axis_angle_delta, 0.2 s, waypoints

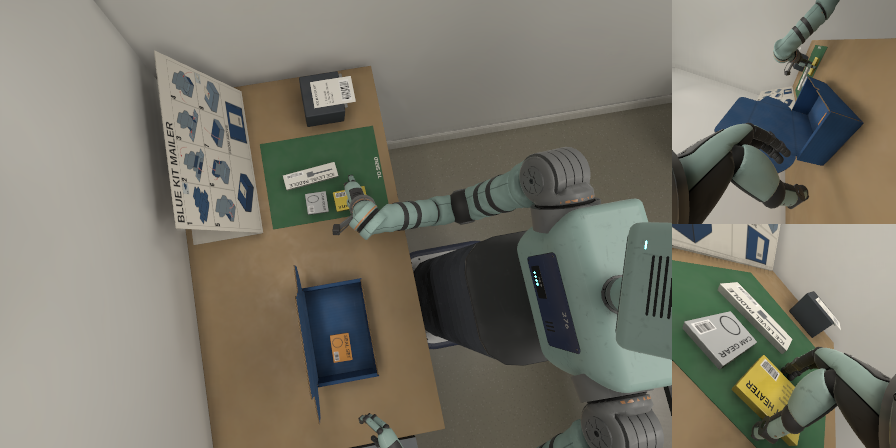R 407 -340 13, 0 0 -100, 3 -100 0, 68, tips 13 0 105, 17 81 107, 4 80 106. L 474 224 143, 47 -16 -87, -23 93 -29, 40, tips 13 -13 105, 18 -65 105, 3 -66 105. Base. Camera 516 -93 1209, -5 -15 -99, -98 18 2

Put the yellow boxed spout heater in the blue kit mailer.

right position: 0.0 0.0 0.0; rotation: 0.80 -0.57 0.20 0.1; gripper: 6.5; thumb: 0.0 0.4 0.0; index: 0.0 0.6 -0.2; middle: 0.0 -0.5 0.0
left position: 0.0 0.0 0.0; rotation: 0.83 0.48 0.29 0.2; gripper: 4.0; thumb: 0.0 0.0 0.0; index: 0.0 0.0 0.0; middle: 0.0 0.1 0.0
base: 0.0 0.0 0.0
